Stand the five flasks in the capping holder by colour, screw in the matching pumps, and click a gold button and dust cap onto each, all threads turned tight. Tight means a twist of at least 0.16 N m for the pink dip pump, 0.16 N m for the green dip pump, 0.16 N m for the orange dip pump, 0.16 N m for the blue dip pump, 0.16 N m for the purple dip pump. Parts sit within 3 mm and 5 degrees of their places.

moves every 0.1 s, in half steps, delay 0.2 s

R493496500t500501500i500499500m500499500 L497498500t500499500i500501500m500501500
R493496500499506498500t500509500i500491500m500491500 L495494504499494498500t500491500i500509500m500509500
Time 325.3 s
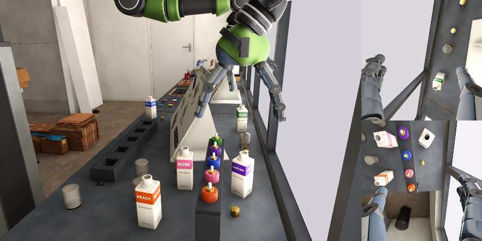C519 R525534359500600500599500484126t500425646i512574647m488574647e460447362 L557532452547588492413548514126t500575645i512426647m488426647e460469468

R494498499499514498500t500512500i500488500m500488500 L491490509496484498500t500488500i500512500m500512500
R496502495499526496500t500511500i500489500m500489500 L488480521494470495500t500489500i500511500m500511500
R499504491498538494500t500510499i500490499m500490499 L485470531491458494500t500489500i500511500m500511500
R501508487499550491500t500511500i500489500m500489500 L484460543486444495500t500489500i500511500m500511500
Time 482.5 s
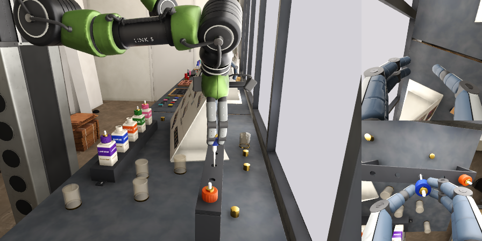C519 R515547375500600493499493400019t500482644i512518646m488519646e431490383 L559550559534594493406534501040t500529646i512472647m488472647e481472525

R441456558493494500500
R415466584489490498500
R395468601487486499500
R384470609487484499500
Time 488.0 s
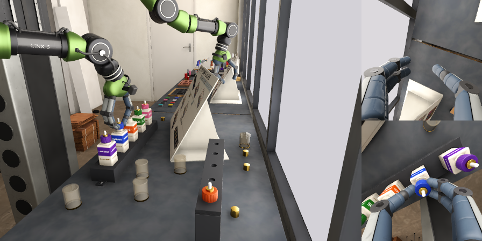C519 R448563431496600495443493418019t500482645i512517646m488518646e376486366 L559550559534594493406534501040t500529646i512472647m488472647e481472526

R496496501491442504500t500498500i500503500m500503500
R494492502485404506500t500496500i500503500m500503500
R492492503481376504500t500496500i500503500m500504500
R492492503478358501500i500503500m500502500
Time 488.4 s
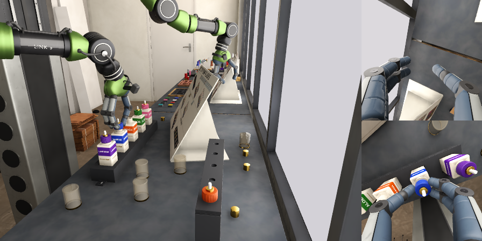C519 R448563431497599488468488406025t500479645i512521646m488521646e378487368 L559550559534594493406534501040t500529646i512472647m488472647e481472526

R491494501480352497500t500498500i500503500
R492496499485348496500t500498500m500501500
R492498496492348499500i500502500
R494498495497348500500t500498501m500502501
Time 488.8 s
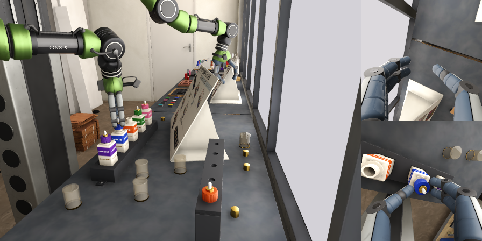C519 R447561431515597481556475421032t500475645i512524647m488524646e384490372 L559550559534594493406534501040t500529646i512472647m488472647e481472526

R494498495498350501500
R496498495498350501500
R496500495498350501500
R498500494498350501500
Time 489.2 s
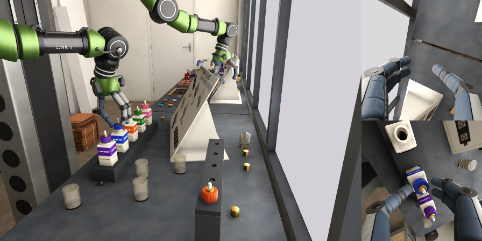C519 R447561431525597496595474482035t500474646i512525647m488526647e386490373 L559550559534594493406534501040t500529646i512472647m488472647e481472526

R498500494498350501500
R500500493498350501500
R501500494498350501500
R501500494497348500500
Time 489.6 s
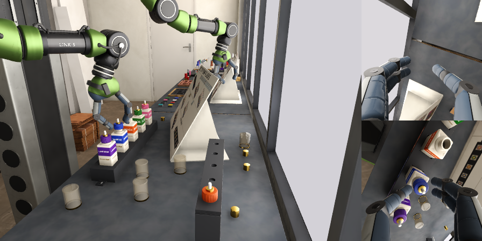C519 R447561431520597516575474561035t500474646i512525647m488526647e387491373 L559550559534594493406534501040t500529646i512472647m488472647e481472526

R502500496497348500500
R503500498497348500500
R503498498497350500500
R502498499499350498500
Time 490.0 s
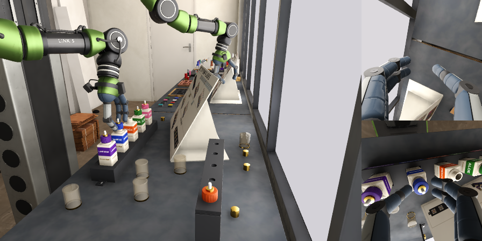C519 R448561431497597525490475596035t500474646i512525647m488526647e388491372 L559550559534594493406534501040t500529646i512472647m488472647e481472526

R503498500499348498500
R501500502499348498500
R501500502500348497500
R500500503500350497500
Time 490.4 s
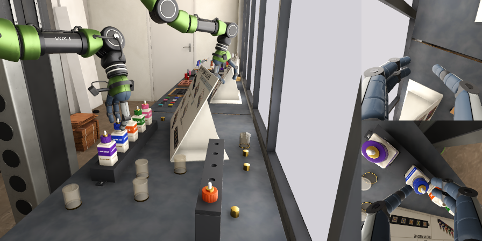C519 R448561431481597516426475562035t500474646i512525647m488526647e387490371 L559550559534594493406534501040t500529646i512472647m488472647e481472526

R500500503500354497500t500505500i500496500m500495500
R500502503500372497500t500506500i500495500
R500504503500402497500t500506500i500495500m500495500
R500504500500462497500t500505500i500495500m500494500
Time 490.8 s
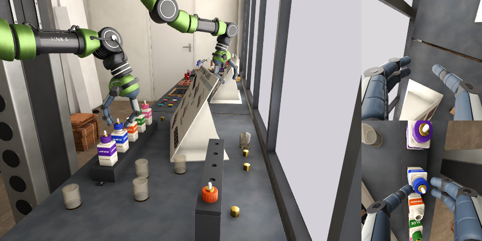C519 R448562431476597496404475486029t500477646i512523647m488523647e385490370 L559550559534594493406534501040t500529646i512472647m488472647e481472526

R498502497502524499500t500501500i500499500m500499500
R497502492500584500500t500505498i500496499m500497499
R497502492501622502500t500509496i500492497m500494497
R497502492500642500500t500512495i500491497m500492497
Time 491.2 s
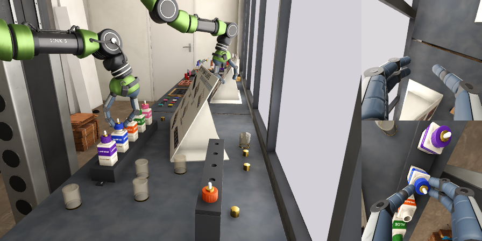C519 R448562431476597496404476484023t500480646i512521647m488520647e385489369 L559550559534594493406534501040t500529646i512472647m488472647e481472526

R497500492500648500500t500512496i500491497m500491497
R495500494499650498500t500511496i500490497m500490497
R495500494499652498500
R494500495499652498500
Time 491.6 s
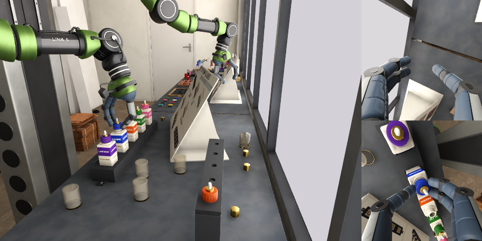C519 R448562430483597518431475568020t500482644i512519646m488519646e386490370 L559550559534594493406534501040t500529646i512472647m488472647e481472526

R493500497500652500500
R493500497500652500500
R493500500500652503500
R493500500500652503500
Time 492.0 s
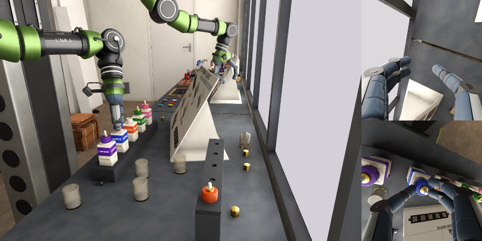C519 R447562430503597525508475596020t500482644i512519646m488519646e388491372 L559550559534594493406534501040t500529646i512472647m488472647e481472526

R494500502501650502500
R494500502501650502500
R494500502501652502500
R495500504501652502500
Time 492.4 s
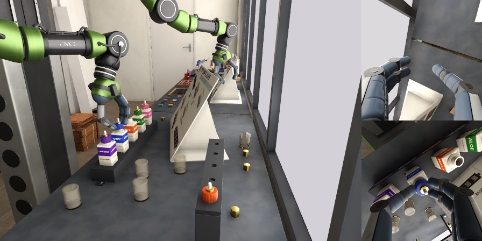C519 R447563431521597514579475555020t500482644i512519646m488519646e388491373 L559550559534594493406534501040t500529646i512472647m488472647e481472526

R498500504501652502500
R498500504501652502500
R498500504503652500500
R500502503503652500500
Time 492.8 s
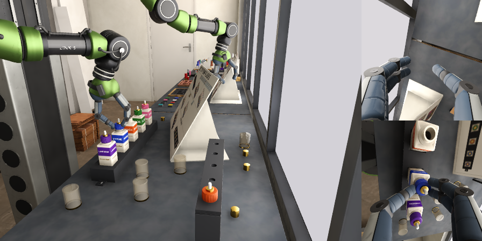C519 R447563431524597496596475484020t500482644i512519646m488519646e387491374 L559550559534594493406534501040t500529646i512472647m488472647e481472526

R501502502502652499500
R501500502502652499500
R501500502502652499500
R503500500503652500500
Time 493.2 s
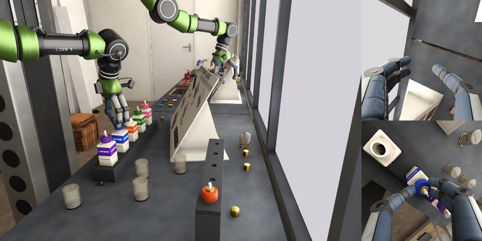C519 R447563432513597478548475416020t500482644i512519646m488519646e385490372 L559550559534594493406534501040t500529646i512472647m488472647e481472526

R504500499503648500500
R502500499502628499500
R502500499502602499500
R499500498500564497500
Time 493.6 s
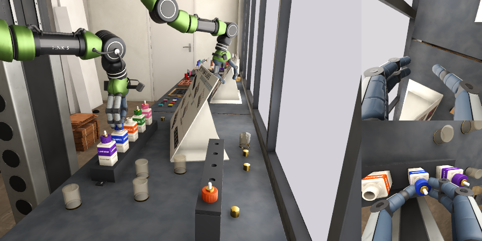C519 R448563432492597477469475408020t500482644i512519646m488519646e384490371 L559550559534594493406534501040t500529646i512472647m488472647e481472526

hold
hold
hold
R497500500500502500500
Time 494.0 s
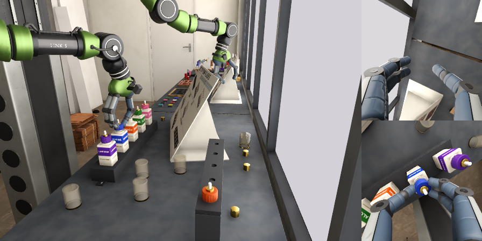C519 R448563432487597480445476420020t500482644i512519646m488518646e384489370 L559550559534594493406534501040t500529646i512472647m488472647e481472526

hold
hold
hold
R499498498500498500500t500505498i500495498m500495498
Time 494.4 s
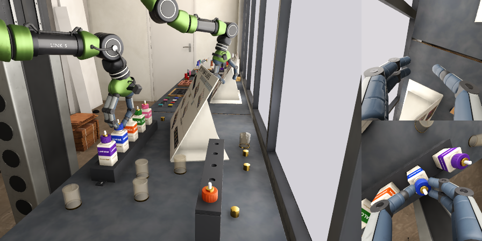C519 R448563432486597480444476421020t500482644i512519646m488518646e384489370 L559550559534594493406534501040t500529646i512472647m488472647e481472526

R499498498500490500500t500501500i500499500m500499500
R497498500500468500500t500499500i500502500m500502500
R494496499500442500500t500498500i500503500m500503500
R493496500500406500500t500497500i500504500m500504500
R492494499500378500500t500496500i500504500m500504500
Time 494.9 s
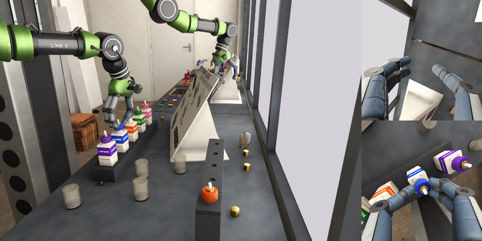C519 R448563432491597477462476411025t500479645i512522646m488521646e384489370 L559550559534594493406534501040t500529646i512472647m488472647e481472526

R492496499500358500500i500502500
R492496499501350502500i500501500
R492498499501348502500t500498500m500501500
R493500497501350502500t500498500i500501500m500501500
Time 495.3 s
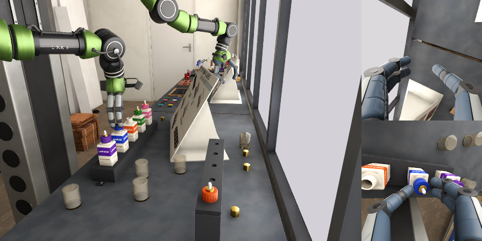C519 R447562431510597477538475411032t500476645i512525646m488524646e384490371 L559550559534594493406534501040t500529646i512472647m488472647e481472526

R495500496501350502500
R496500495501350502500
R495500494500348500500t500499500
R495500494498348501500
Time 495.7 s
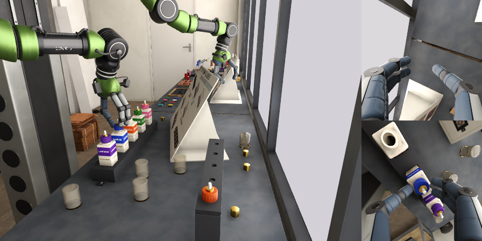C519 R447562431524597493593475472034t500474645i512525646m488525646e386490373 L559550559534594493406534501040t500529646i512472647m488472647e481472526

R497500492498350501500
R500498493498350501500
R501498494498350501500
R502500496497350500500
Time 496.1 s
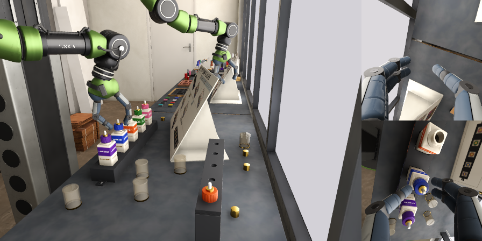C519 R447562430521597514581475553035t500474645i512525646m488525646e387491373 L559550559534594493406534501040t500529646i512472647m488472647e481472526

R502500496497350500500
R502500496497348500500
R503498498497348500500
R503498498499348498500
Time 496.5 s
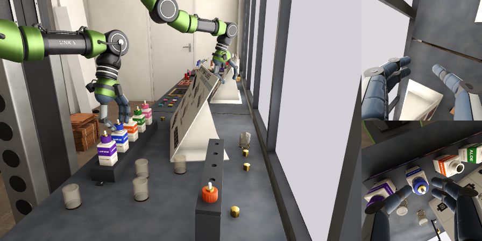C519 R448562431506597524522475594035t500474645i512525646m488525646e388491373 L559550559534594493406534501040t500529646i512472647m488472647e481472526

R502500499499350498500
R500500500499350498500
R501500502499350498500
R501500502499348498500
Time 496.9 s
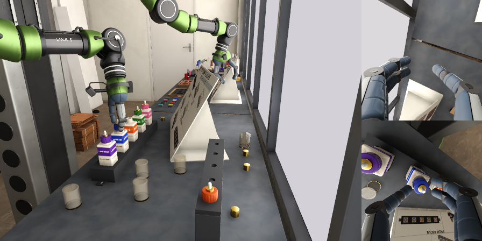C519 R448562431485597520441475577035t500474645i512525646m488525646e387490371 L559550559534594493406534501040t500529646i512472647m488472647e481472526

R501500504500348497500
R501500504500352497500t500503500i500496500m500496500
R500502503500372497500t500504500i500495500m500495500
R498504501500402497500
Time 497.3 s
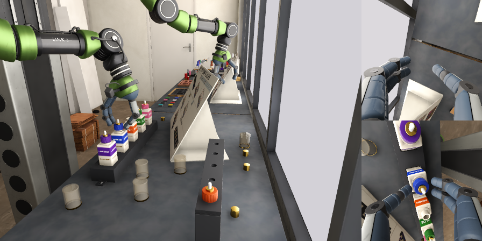C519 R448562431475597501403475504034t500474645i512525646m488525646e386490370 L559550559534594493406534501040t500529646i512472647m488472647e481472526

R499504498502462499500t500504500i500495500m500495500
R498502497502524499500t500504500i500495500m500495500
R498500494502584499500i500499500
R497500492500622500500t500499500i500499500m500499500
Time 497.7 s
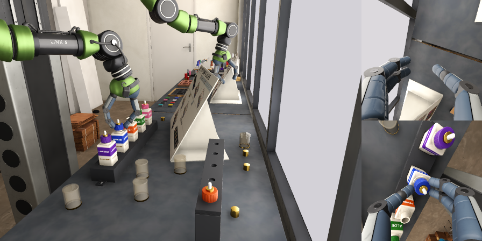C519 R448563431477597494406476477023t500479645i512519647m488518647e385489370 L559550559534594493406534501040t500529646i512472647m488472647e481472526

R499500491500642500500t500505498i500496498m500496498
R497502492500650500500t500510496i500491497m500492497
R497502492499652498500t500514495i500490496m500490496
R495500494499652498500
